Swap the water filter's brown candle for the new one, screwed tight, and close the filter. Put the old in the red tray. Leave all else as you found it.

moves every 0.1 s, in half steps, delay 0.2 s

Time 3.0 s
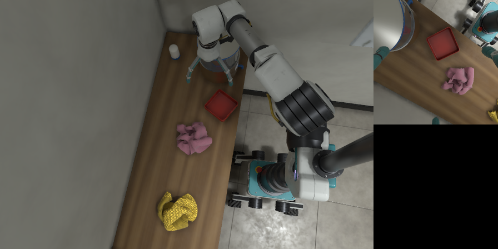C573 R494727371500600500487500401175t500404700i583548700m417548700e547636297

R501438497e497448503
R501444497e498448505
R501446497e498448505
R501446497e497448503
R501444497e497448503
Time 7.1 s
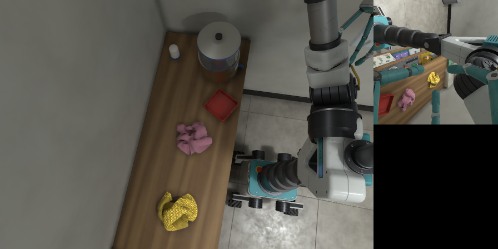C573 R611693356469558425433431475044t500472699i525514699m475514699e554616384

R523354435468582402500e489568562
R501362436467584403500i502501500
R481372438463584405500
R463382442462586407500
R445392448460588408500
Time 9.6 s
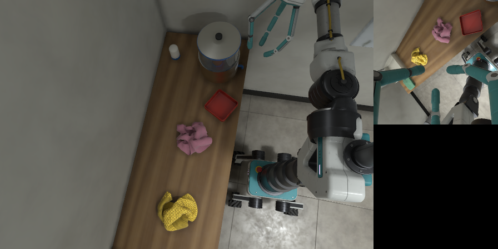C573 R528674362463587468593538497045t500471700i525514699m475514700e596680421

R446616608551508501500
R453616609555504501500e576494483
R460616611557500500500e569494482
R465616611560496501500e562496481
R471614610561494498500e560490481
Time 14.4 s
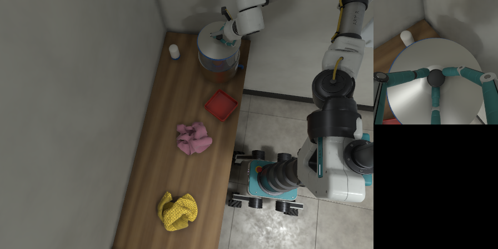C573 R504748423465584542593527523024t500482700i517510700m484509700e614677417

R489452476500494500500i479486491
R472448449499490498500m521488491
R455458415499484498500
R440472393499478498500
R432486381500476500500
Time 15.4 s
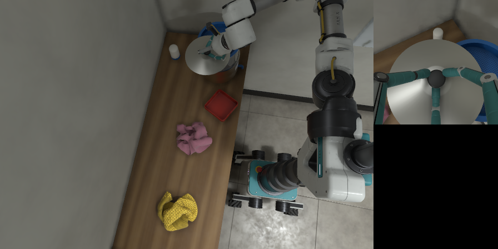C573 R487740396458584534587526542023t500483699i516510699m485509699e586686422

R433522377501472502500e387530484
R433534379500472500500e388532477
R435546382500472500500
R435554387498474501500m521489492
R438560388498474501500
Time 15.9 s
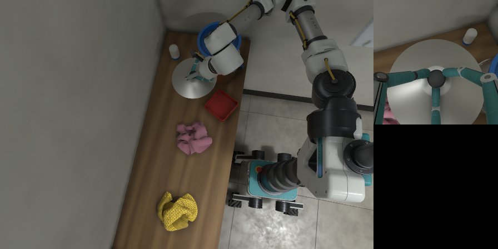C573 R472745371453584526578526557023t500483699i516510699m485509699e560693419

R440562389498474501500
R438562388498472501500
R438562388498472501500
R438564390498472501500
R438562390499474503500
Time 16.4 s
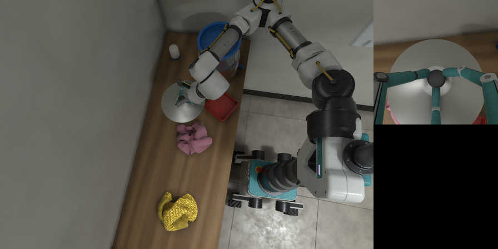C573 R458758348449585516566526570023t500483699i516510699m485510699e541703410

R438564390499474503500e432540443
R438562388499474503500
R438564388498472501500
R438562388498472501500
R438562390500472500500
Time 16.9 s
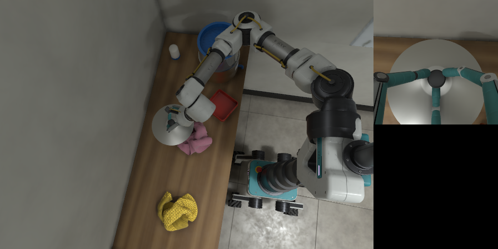C573 R445771326447584506552527581023t500483699i516510699m485510699e525712397

R438562390501474502500i479487492
R438564390501474502500
R437568392499474503500
R444576402499474503500
R454592418499474503500
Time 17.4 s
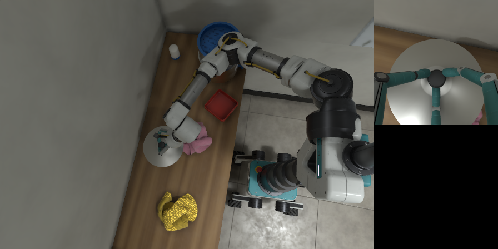C573 R431785303447585496536527589023t500483699i516510700m485510699e513720381

R466596441500478504500
R482594464
R492580484501492502500i478487491m521490492
R501562493
R501540497
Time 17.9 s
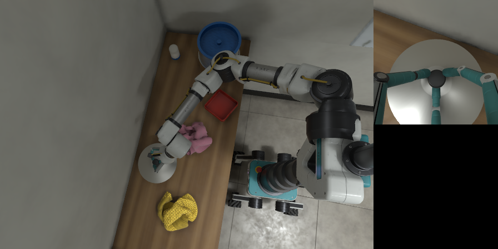C573 R423803289447584488522527594023t500483699i516510700m485510699e510728371

R504522498
hold
hold
hold
Rt500508498i489494496m511494496
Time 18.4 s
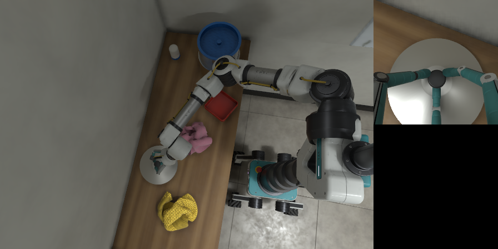C573 R423810289447584488521527594023t500484699i516511699m485510699e511730370

Rt500501500i500500501m500500501
Rt500499500i501500500m499501500
Rt500498500i501501500m499501500
Rt500498499i501501499m498501499
Rt500498500i502501500m498501500
Rt500492500i506503500m493503500
Ri505502500m493503500
Rm492503500
Rm493503501
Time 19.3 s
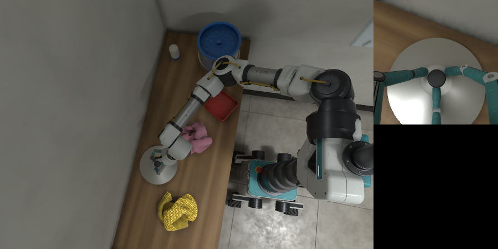C573 R423810289447584488521527594038t500474699i523514700m480512699e511730370

R506490499m493502501
R516472501
R529448506499502498500m494502501
R541424517497506497500m500500501
R551416538493516494500t500499500m502499500
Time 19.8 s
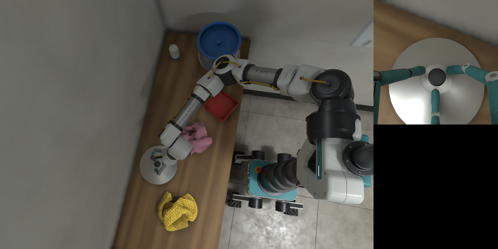C573 R425807290447584488521527594045t500473699i524514700m473515700e511729372

R558416568486528489500m503499500e535462576
R560422593481540482500
R563426610477546480500
R563428614477548478500
R564430616477550480500
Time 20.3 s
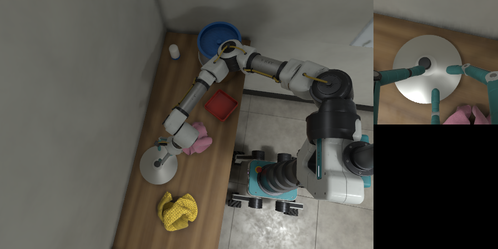C573 R436791303451587489541534585044t500472699i524514700m475514700e519722386

R564430616479550479500
R566432615481552478500
R564430616481552478500
R563430614484552479500
R563430614485552481500
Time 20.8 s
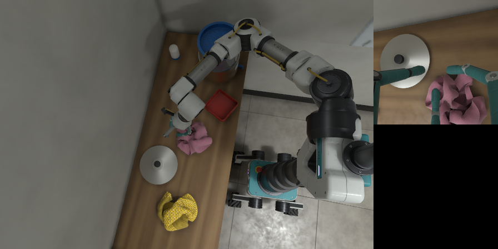C573 R449778327461592491572537559044t500472699i524514700m475514700e534715403

R566430615485554481500
R566432615486554480500
R564432616486554480500
R563432614488554479500
R564430616489554481500
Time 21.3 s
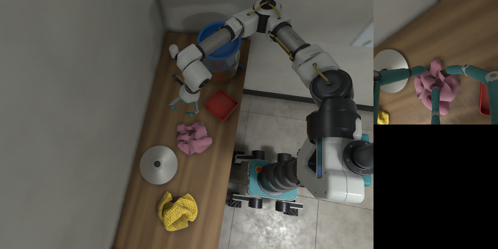C573 R463765351470595493592530524044t500472699i524514700m475514700e551705414

R566430615490556483500
R564430616492556482500
R564434616493556481500
R565438618493556481500
R566446619494556483500
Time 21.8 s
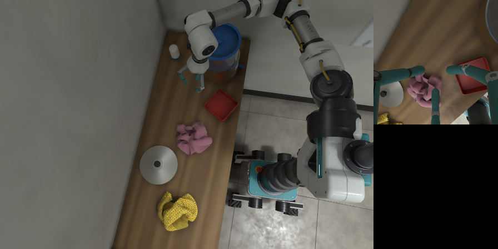C573 R477752375480598496597519484044t500472699i524514700m475514700e567696420

R569456622496556482500
R570466624499558483500
R571476626499558483500
R571482626500556485500
R569484622500554485500
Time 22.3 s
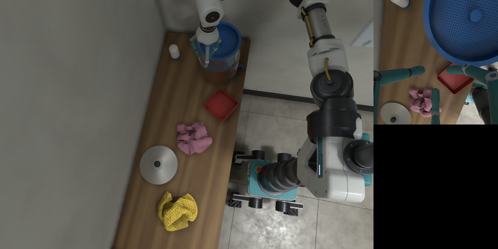C573 R491744401491600498585507447044t500472699i524514700m475514700e582689422

R561486609502548486500
R548490586504540489500
R533492557503526492500
R520494530
R510494513501506497500
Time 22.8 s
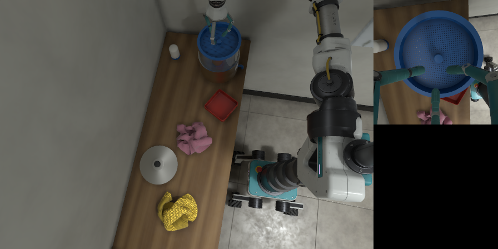C573 R503742422499600500564500423044t500472699i524514700m475514700e591684422

R505496502
hold
hold
R503510497
R503526497
R503548497
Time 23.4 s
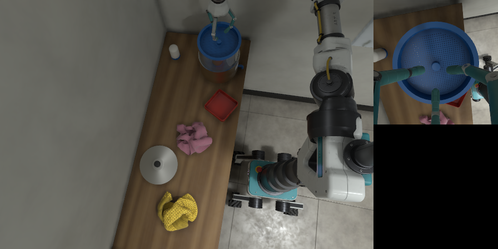C573 R504742424500600500562500422044t500472699i524514700m475514700e592684422

R503562497
R503568497
R503562497501500502500
R503552497
R503538497
